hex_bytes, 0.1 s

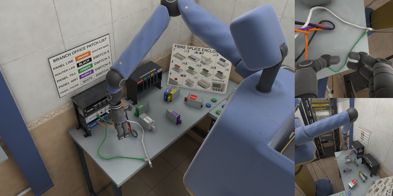R -139 1073 894, 7 99 -13, 42 -15 -89, 18, tips 0 -21 159, 15 20 160, -15 19 160. Base. Camera 1205, 0 67 74, 100 -1 0

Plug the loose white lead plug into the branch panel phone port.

8348548A67C28426BFE15800800800800800800800800800800800800
